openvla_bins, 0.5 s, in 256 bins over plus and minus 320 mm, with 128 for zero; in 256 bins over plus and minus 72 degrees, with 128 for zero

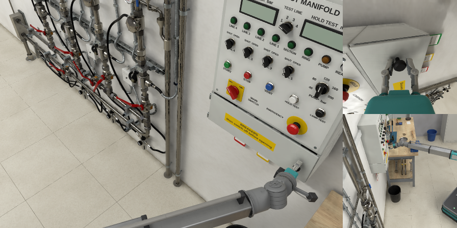R 452 193 1070, 64 -32 70, -17 83 54, 27. Camera 2020, 0 -72 -70

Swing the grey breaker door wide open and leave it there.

106 139 116 128 137 136 5
